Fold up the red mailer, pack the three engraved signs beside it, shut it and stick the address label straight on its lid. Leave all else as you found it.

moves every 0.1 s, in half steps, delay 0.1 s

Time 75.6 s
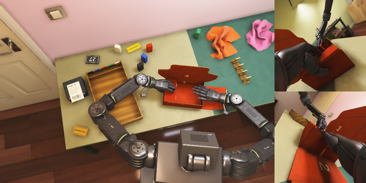C572 R577858354444582513425444535024t542588563i522621581m503629586r486621582l466604571e654811283 L526845361541591494410541511049t513492605i518431605m503430605r490434602l477432591e435800320

Rl499492508 L503530508524494542500i500502500r500502500e506454523
R498526496l499493507 L499530508533494533500t499493500i500505500m500504500l500503500
R500522496l499492508 L495528511540494522500t499494499r500502500l500504500
R498516496t499499501l499492507 L491524511545494512500t499495499i500506499m500504500r500502500l500504500
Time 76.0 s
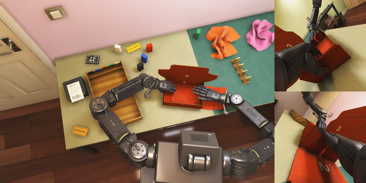C572 R577858354444582513425444535024t542588563i522621581m503629586r486621582l466604571e654811283 L526849362519598507402518512044t513488605i518432605m503432605r490436602l477433591e437794324

R498512496l499492507 L489520511548496501500t499495499i500507499m500504500r500501500l500504500
R498510496l499493506 L489514511548500497500t500495500
Rt502499501l499493505 L491510509546504493500t501495500m500503500r500501500l500503500
Rl499495504 L493506507542506494500t501496500i499505500m500503500l500503500
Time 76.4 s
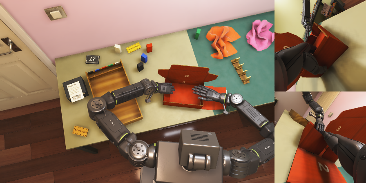C572 R577857354445582512425444536024t542588563i522621581m503629586r486621582l466602573e654811283 L525852365515593533401511513033t512482604i518436605m503437605r490437602l477438591e434792322

Rt502499500l499495503 L494502505534506495500t501495499i499506500m500503500l500503500
Rt501500500l499498500 Lt500494499i500507500m500504500r500501500l500503500
Rl500499500 Lt500494499i500509499l500503500
Rl500500499 Lt500493498i500510498m500504499r500501500
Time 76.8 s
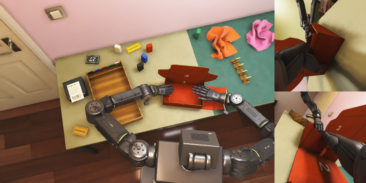C572 R577858354444582511425445537024t543588562i522621581m503629586r486621582l466599575e654811283 L524853366519585550402511519026t513477603i518437606m503440605r490438602l477442591e431794319

Rt499500501l500501499 Lt500491498i499511498m500505499r500501500l500502500
R500500500500500500500l500502499 L500500498t500490498i499511498r500502500l500502500
Rl500501501 Lt501489497i499511498
Rl500502499 Lt501487496i499512497m500505498r500502500l500502500
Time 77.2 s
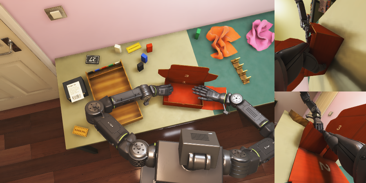C572 R577858354444582510425445537023t543589562i522621581m503629586r486621582l466601572e654811283 L524853367519584551402510519022t513476604i518439605m503442605r490440602l477445592e431794318

Rl500500501 Lt502486495i499513497m500506498r500502500
Rl500499501 Lt502485495
Rl500498502 Lt502484495i500513497r500502500
Lt502483494i500514496m501506498r500502499
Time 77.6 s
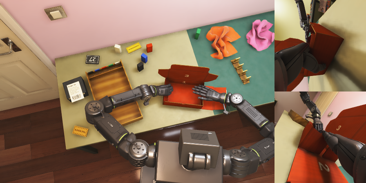C572 R577857354444582511426444537024t543588562i522621581m503629586r486621582l467602572e654811283 L524853367519584551402510519020t513475603i517441605m503443605r490442602l477447592e431794318

Rl500498502 Lt503481493r500503499l500501500
R498502498 L500500500502500498500t503480493i499515496m501507498
R494500499 L498500500508500497500t503479492i499515496
Rl499499501 L496498500510500497500
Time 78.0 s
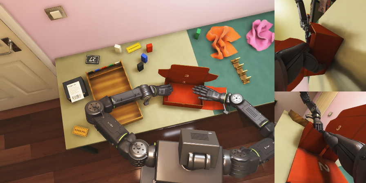C572 R577857354444582511426444537024t543588562i522621581m503629586r486621582l467601573e654811283 L524853367519584551402510519019t513474603i518442605m504444605r490445601l477447591e431794318

R494500499l499500500 Lt503477491i499516495m500507498r500501500
L496496500t504476490i499518494m500509497l500501500
L496494498502500500500
Rl500501500 L496494498t504475489i499520494m500510496r500502500l500501500
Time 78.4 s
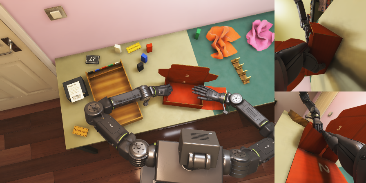C572 R576857354444582511426444537024t543588563i522621581m503629586r486621582l467601573e654811283 L523853367520582554402511519017t512473603i518442605m503444605r490445601l477448591e430795317

Lt505474488m500511496
Rl500501499 Lt505473488i500521493r500503499l500501500
Rt501500500l500499501 Lt505472487m501511496
Rt503499500l500497503 Lt506472486i499522492m501512495r500503499
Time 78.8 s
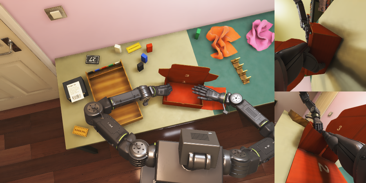C572 R576857354444582511425444537024t543588563i522621581m503629586r486621582l467604571e654811283 L523852367520582555402510519016t512472603i518443606m503444606r490446602l477449592e430794317

Rt504499500l500499500 Lt506471485
Rl500500499 Lt506470484i498523491
hold
Rl499501498 Lt506469483i498524491m500513495r500503499
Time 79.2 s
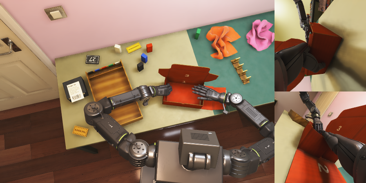C572 R576857354444582511425444537025t547587563i522621581m503629586r486621582l467603572e654811283 L523852367520582555402510519015t513472603i518443606m504445605r490446601l477449592e430794317

L500498498t506468482i497524490r500504499
hold
Rl499497502 Lt507466480i502524490m501513494
Rl499500499
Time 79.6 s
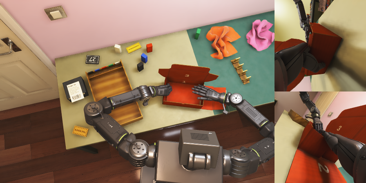C572 R576857354444582511425444537025t547587563i522621581m503629586r486621582l467604571e654811283 L523852367520582554402510520014t512472603i513444605m503445606r489447601l477449592e430794317

Rt500500499l499500498 Lt507465479i501525490m501514494r501504499
Rl499500497
Rl499497501
Rt499500500l500499499
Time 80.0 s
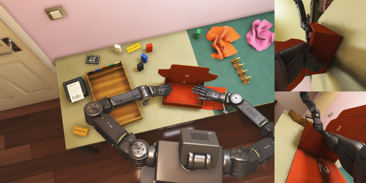C572 R576857354444582511425445537025t546587562i522621581m503629586r486621582l466604571e654811283 L523852367520581555402511519013t515471603i518445606m505446605r490448601l477449592e430794317

Rt502499501l500500501
Rl501500501
hold
Rt499500501l500501500 Lt503465479r500504499
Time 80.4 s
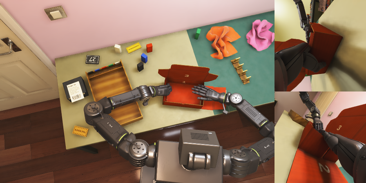C572 R576857354444582510425445537025t547587562i522621581m503629586r486621582l466602572e654811283 L523852367520581555402511520013t515471603i518445606m505446605r490448601l477449592e429794317

Rt499500501l500501500 L500498498
Rl500501500 L498498496
Rl500501499
Rl500499500
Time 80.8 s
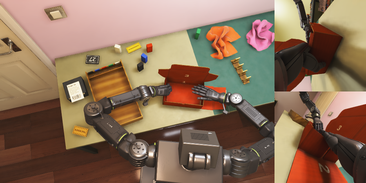C572 R576857354444582510425445537025t547587563i522621581m503629586r486621582l466604570e654811283 L523852367520581555402511520013t514471603i518445606m504446605r490448601l477449592e429794317

Rl500499501
L500498498
Rl500499501
Rt500500499l500499501 L500500498t503468482i499523490m499512494
L500510498t501475488i499519493m499510496
Rt499500500 L500522498t500480492i499516495m500508497r501503499
